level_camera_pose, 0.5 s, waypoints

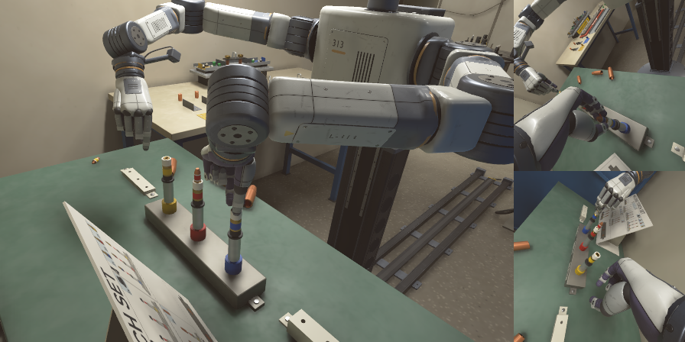R -229 330 715, 0 100 0, 36 1 -93, 12, tips 15 28 124, 15 66 126, 7 43 74, -10 41 66, -22 39 59. L -11 318 473, 0 100 0, 12 0 -99, 10, tips 15 -34 125, 24 -58 126, 6 -59 125, -10 -42 56, -22 -41 51. Base. Camera 502, 3 48 88, 100 -7 0
R443583429500600500536501407012t500500500i500500500m500500500r500500500l500500500 L497579368500600500512500401010t500500500i500500500m500500500r500500500l500500500 B500500500

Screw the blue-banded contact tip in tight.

R443582429500600501536501407012i501501500 L498579368500600499590500456015t500502499i500496499m501497500r500501507l500501506
